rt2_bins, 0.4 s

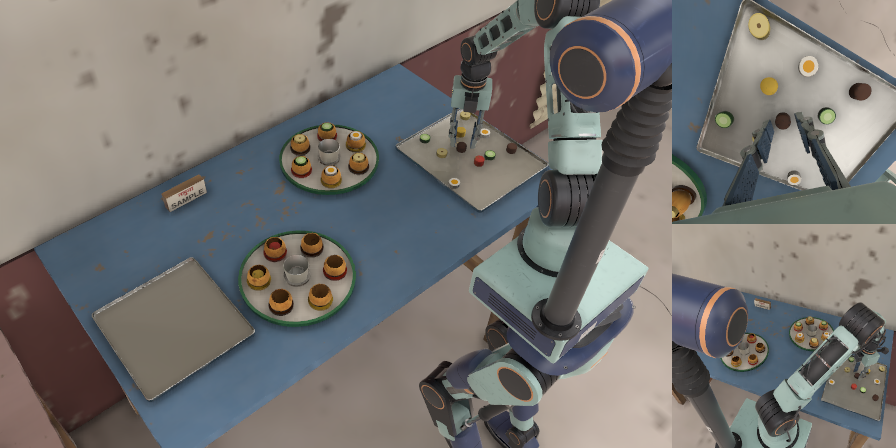R 483 -237 46, 0 0 -100, -75 -66 0, 40. Base. Camera -358 866 1217, 52 -41 -75, -63 -78 -1

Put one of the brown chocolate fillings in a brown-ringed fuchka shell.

0 128 129 123 128 128 128 181 128 128 128
